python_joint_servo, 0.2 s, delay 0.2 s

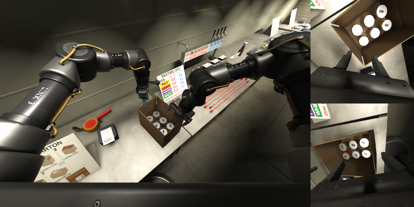R joints 102 23 -115 124 -59 -13 54, 457 -123 269, 18 17 -97, -71 -66 -24, 110. L joints 97 3 -112 68 -71 22 62, 578 61 267, -11 -6 -99, -99 7 10, 60. Torso joints 872. Base. Head 0 50. Camera 127 -1 784, 64 0 -77, 0 -100 0
right.servo_j([1.781, 0.402, -2.009, 2.156, -1.026, -0.228, 0.942])
right.gripper.move(0.110)
left.servo_j([1.690, 0.049, -1.963, 1.186, -1.237, 0.376, 1.089])
left.gripper.move(0.060)
torso.move(0.872)
base.move(0.000, 0.000, 0.000)
head.move(0.001, 0.873)

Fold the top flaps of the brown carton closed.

right.servo_j([1.782, 0.405, -2.009, 2.157, -1.025, -0.229, 0.939])
left.servo_j([1.636, 0.071, -1.923, 1.109, -1.253, 0.342, 1.279])
head.move(-0.001, 0.873)
